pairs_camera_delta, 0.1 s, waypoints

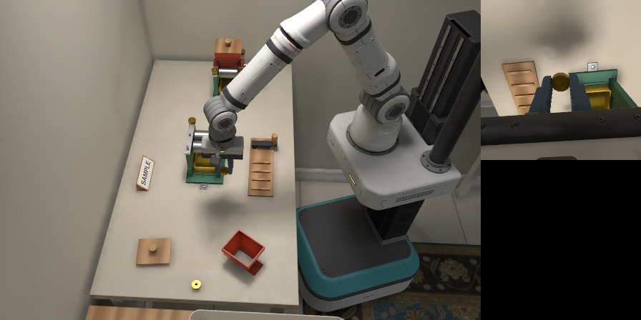R -46 26 1270, 2 63 77, -100 -4 6, 23. Base. Camera 1142, -1 -63 -77

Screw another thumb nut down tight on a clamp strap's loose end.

position x=-44 y=-39 z=+7 rotation rx=-0.3 ry=-19.8 rz=-24.3 grip=-23 | base forward=+0 left=+0 turn_left=+0.0
